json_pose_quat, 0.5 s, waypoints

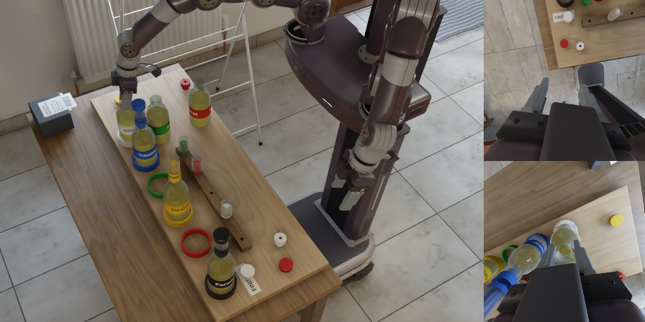R 607 -355 197, 16 -4 -99, -25 -97 0, 37. L 305 345 336, 19 -8 -98, -35 -94 1, 60. Base. Camera 985 925 1478, -35 -54 -77, -86 51 4
{"right": {"position": [0.607, -0.355, 0.197], "rotation": [0.009, 0.988, -0.127, 0.085], "gripper": 0.037}, "left": {"position": [0.305, 0.345, 0.336], "rotation": [0.021, 0.979, -0.177, 0.100], "gripper": 0.060}, "base": [0.000, 0.000, 0.000]}

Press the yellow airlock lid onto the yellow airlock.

{"right": {"position": [0.607, -0.354, 0.197], "rotation": [0.009, 0.989, -0.124, 0.083], "gripper": 0.060}, "left": {"position": [0.304, 0.345, 0.336], "rotation": [0.021, 0.979, -0.177, 0.101]}}
